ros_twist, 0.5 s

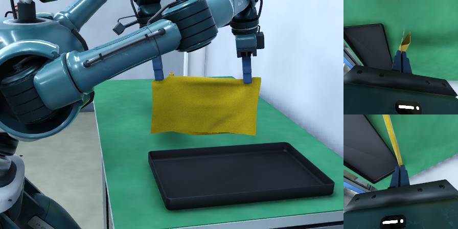R 555 0 203, 16 6 -99, 30 95 10, 2. L 339 70 199, 14 -10 -99, 31 95 -6, 2. Base. Camera 129 -1035 487, 21 92 -33, 98 -21 2

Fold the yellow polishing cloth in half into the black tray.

right_twist: {linear: {x: 0.034, y: -0.032, z: -0.005}, angular: {x: -0.07, y: -0.11, z: 0.53}}
right_gripper: {position: 0.004}
left_twist: {linear: {x: 0.015, y: -0.152, z: -0.008}, angular: {x: -0.11, y: 0.01, z: 0.52}}
left_gripper: {position: 0.003}
cmd_vel: {linear: {x: 0.000, y: 0.000}, angular: {z: 0.000}}
